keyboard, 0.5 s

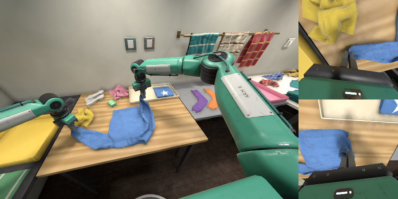R -39 417 555, 10 99 -2, 90 -8 42, 3. L -443 502 349, 0 100 1, 94 0 -34, 5. Base. Head -12 38. Camera 1341, 0 62 78, 100 0 0

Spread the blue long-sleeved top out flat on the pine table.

R> a43 f29 e15 l5 z2 L> x2
